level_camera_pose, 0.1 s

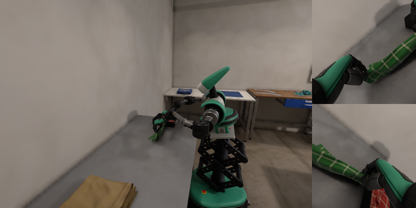R 77 594 1397, -10 99 2, -94 -10 33, 0, tips 15 48 121, 21 59 125, 4 57 124, -12 53 122, -28 55 109. L 9 591 1188, -10 99 4, 93 11 -35, 0, tips 17 -49 121, 20 -61 126, 4 -53 124, -13 -51 122, -27 -53 110. Base. Camera 681, 0 29 96, 100 1 0
R519649599490599502406490533000t500500500i500500500m500500500r500500500l500500500 L502648547490599504593511465000t500500500i500500500m500500500r500500500l500500500 B500500500

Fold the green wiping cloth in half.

R519649599488599503407488536000t504521488i499483493m500494497 L500648548488599505592513463000t502479488i500522491m501506498l500501500
